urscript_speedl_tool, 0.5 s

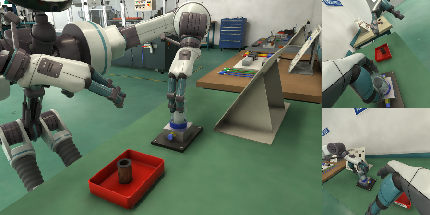R -173 191 573, 21 69 69, 96 0 -29, 119, tips 22 -14 152, 30 130 154, 6 130 154. L 50 270 721, -2 100 1, 22 -1 97, 61, tips 21 -17 153, 34 -99 155, 8 -98 155. Camera 393, -1 37 93, 100 2 0

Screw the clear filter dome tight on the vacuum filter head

speedl(in_tool([0.000, 0.000, 0.000, 0.00, 0.00, 0.00]), a=5) # right
rq_move(0) # right
set_thumb([0.000, 0.000, 0.000]) # right
set_index([0.000, 0.000, 0.000]) # right
set_middle([0.000, 0.000, 0.000]) # right
speedl(in_tool([0.002, 0.002, 0.002, 0.01, 0.01, -1.33]), a=5) # left
rq_move(123) # left
set_thumb([0.000, 0.000, 0.000]) # left
set_index([0.000, 0.000, 0.000]) # left
set_middle([0.002, 0.000, 0.000]) # left
